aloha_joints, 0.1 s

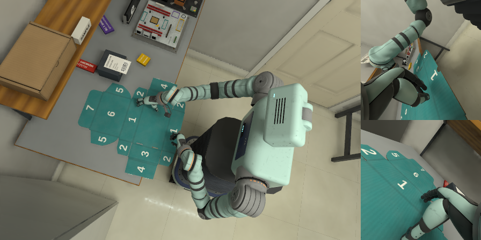R joints 37 12 -25 104 39 -106 68, 533 -66 847, 4 8 -100, 100 7 4, 81, tips 13 -11 103, 18 89 104, 4 90 105. L joints 12 16 -26 141 56 -102 0, 359 62 877, 40 0 -91, -31 94 -14, 6, tips 12 -30 104, 18 -49 105, 4 -49 105. Torso joints 227. Base. Camera 451 331 1961, -8 -33 -94, -94 -29 19
[0.209, 0.286, -0.450, 2.463, 0.985, -1.785, 0.003, 0.07, 0.012, -0.030, 0.104, 0.018, -0.049, 0.105, 0.004, -0.049, 0.105, 0.649, 0.205, -0.429, 1.811, 0.682, -1.842, 1.194, 1.00, 0.013, -0.011, 0.103, 0.018, 0.089, 0.104, 0.004, 0.090, 0.105, 0.227, 0.000, 0.000, 0.000]

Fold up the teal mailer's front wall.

[0.064, 0.356, -0.536, 2.449, 0.911, -1.541, -0.280, 0.10, 0.012, -0.029, 0.105, 0.018, -0.050, 0.105, 0.004, -0.049, 0.106, 0.649, 0.206, -0.430, 1.808, 0.680, -1.837, 1.193, 1.00, 0.013, -0.010, 0.103, 0.018, 0.089, 0.105, 0.004, 0.090, 0.105, 0.227, 0.000, 0.000, 0.000]
